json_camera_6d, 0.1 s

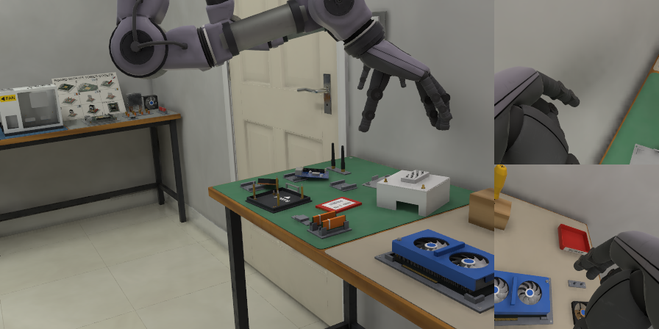R 250 -68 843, 7 96 26, 100 -6 -5, 96, tips 15 -12 123, 26 105 124, 5 106 125, -16 106 122, -40 102 103. L 379 -226 1460, 7 96 26, -100 6 5, 71, tips 15 12 123, 26 -104 124, 5 -43 79, -11 -40 72, -27 -37 66. Base. Camera 475, -7 -96 -26
{"right": {"position": [0.250, -0.068, 0.843], "rotation": [0.031, -0.265, 0.964, 0.997, -0.058, -0.048], "gripper": 0.096, "thumb": [0.015, -0.012, 0.123], "index": [0.026, 0.105, 0.124], "middle": [0.005, 0.106, 0.125], "ring": [-0.016, 0.106, 0.122], "little": [-0.040, 0.102, 0.103]}, "left": {"position": [0.379, -0.226, 1.460], "rotation": [-0.032, 0.264, -0.964, -0.997, 0.058, 0.049], "gripper": 0.071, "thumb": [0.015, 0.012, 0.123], "index": [0.026, -0.104, 0.124], "middle": [0.005, -0.043, 0.079], "ring": [-0.011, -0.040, 0.072], "little": [-0.027, -0.037, 0.066]}, "base": [0.000, 0.000, 0.000]}

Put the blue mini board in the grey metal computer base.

{"right": {"position": [0.250, -0.068, 0.843], "rotation": [0.031, -0.265, 0.964, 0.997, -0.058, -0.048], "gripper": 0.096, "thumb": [0.015, -0.012, 0.123], "index": [0.026, 0.105, 0.124], "middle": [0.005, 0.106, 0.125], "ring": [-0.016, 0.106, 0.122], "little": [-0.040, 0.102, 0.103]}, "left": {"position": [0.379, -0.226, 1.460], "rotation": [-0.032, 0.264, -0.964, -0.997, 0.058, 0.049], "gripper": 0.071, "thumb": [0.015, 0.012, 0.123], "index": [0.026, -0.103, 0.125], "middle": [0.005, -0.043, 0.074], "ring": [-0.011, -0.040, 0.067], "little": [-0.027, -0.038, 0.060]}, "base": [0.000, 0.000, 0.000]}
